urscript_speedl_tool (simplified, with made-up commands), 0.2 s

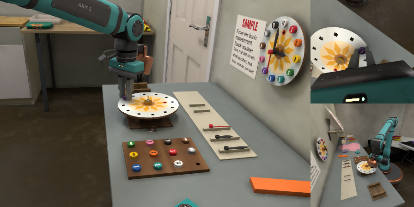R -82 348 841, -1 100 0, -83 0 56, 19. Base. Camera 414, 2 41 91, 100 -5 0

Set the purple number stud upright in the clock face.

speedl(in_tool([0.002, -0.004, 0.026, 0.00, 0.00, 0.00]), a=5)
rq_move(229)
set_base([0.000, 0.000, 0.00])
